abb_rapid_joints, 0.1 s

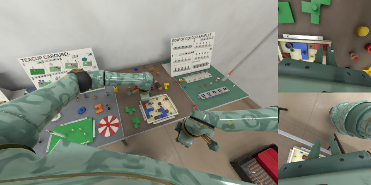R joints 81 45 -111 138 -150 94 1, 272 -166 78, 1 -1 -100, -93 36 -1, 28. L joints 73 15 -94 81 97 -93 25, 469 49 31, 0 1 -100, 95 32 0, 11. Torso joints 356. Base. Camera 132 14 583, 59 11 -80, 19 -98 0
T_ROB_R: MoveAbsJ [81.2,44.8,-111.5,138.0,-149.7,93.6,1.5], vmax, fine, tool0;
T_ROB_R: g_MoveTo 28.5;
T_ROB_L: MoveAbsJ [73.4,15.2,-94.1,80.6,97.3,-92.8,25.2], vmax, fine, tool0;
T_ROB_L: g_MoveTo 10.9;
Set_torso [355.5];
Set_base [0.0,0.0,0.0];

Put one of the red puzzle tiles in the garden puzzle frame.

T_ROB_L: MoveAbsJ [73.3,15.2,-94.1,80.4,97.3,-92.7,25.0], vmax, fine, tool0;
T_ROB_L: g_MoveTo 25.9;
